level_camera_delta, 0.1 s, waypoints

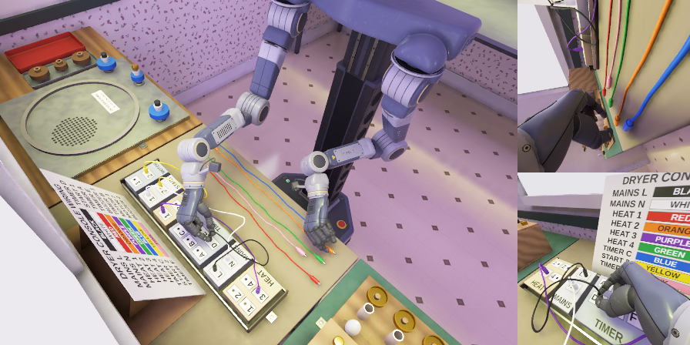R -84 844 449, 51 77 -37, -59 0 -81, 0, tips 15 35 124, 17 56 126, 7 45 63, -10 42 56, -22 42 51. L 264 887 457, 62 57 -54, 63 4 77, 12, tips 14 -28 124, 15 -66 126, 7 -44 74, -10 -40 66, -21 -39 60. Base. Camera 920, 5 78 63, 100 -7 0

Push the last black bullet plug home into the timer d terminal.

R501508501500500500499t502515495i502485494m500500500r500500500l501499501 L500500500500500500501t500501500i500499500m499500500r500500499l500500500 B500500500
